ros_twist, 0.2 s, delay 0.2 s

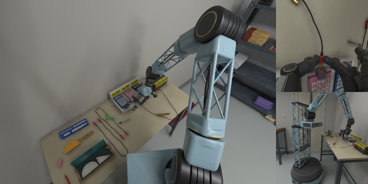R 595 111 919, -21 31 -93, -51 77 38, 5, tips 0 -16 175, 30 95 176, 0 11 177, -30 96 176. Base. Camera 17 195 1738, 64 -7 -76, -10 -99 0

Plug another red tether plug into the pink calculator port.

twist: {linear: {x: 0.019, y: 0.012, z: 0.001}, angular: {x: 0.00, y: 0.00, z: 0.00}}
gripper: {position: 0.000}
thumb: {thumb_x: 0.000, thumb_y: 0.000, thumb_z: 0.000}
index: {index_x: 0.000, index_y: 0.000, index_z: 0.000}
middle: {middle_x: 0.000, middle_y: 0.000, middle_z: 0.000}
ring: {ring_x: 0.000, ring_y: 0.000, ring_z: 0.000}
cmd_vel: {linear: {x: 0.000, y: 0.000}, angular: {z: 0.00}}
